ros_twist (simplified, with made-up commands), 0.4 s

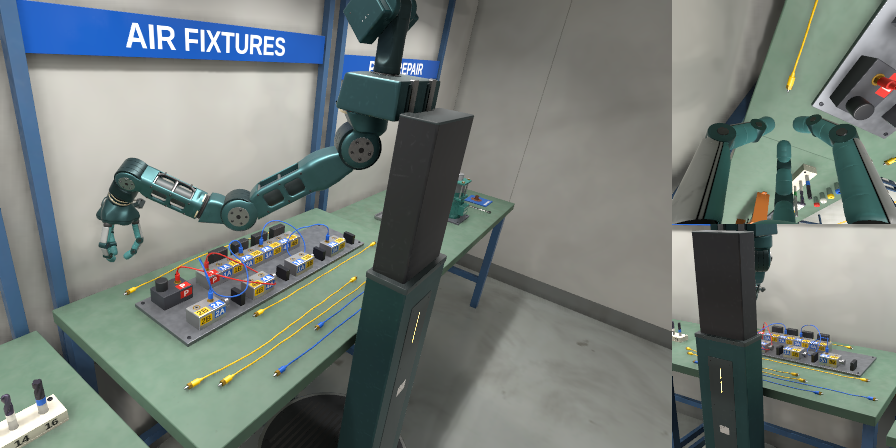R 528 396 136, -4 14 -99, -100 7 5, 27, tips 0 -22 152, 18 11 153, -19 11 153. Base. Camera -463 875 730, 50 -76 -41, -80 -59 12

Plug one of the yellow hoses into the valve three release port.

twist: {linear: {x: -0.007, y: -0.069, z: -0.175}, angular: {x: -0.25, y: -0.11, z: 0.62}}
gripper: {position: 0.027}
thumb: {thumb_x: 0.000, thumb_y: 0.000, thumb_z: 0.000}
index: {index_x: 0.000, index_y: 0.000, index_z: 0.000}
middle: {middle_x: 0.000, middle_y: 0.000, middle_z: 0.000}
cmd_vel: {linear: {x: 0.000, y: 0.000}, angular: {z: 0.000}}
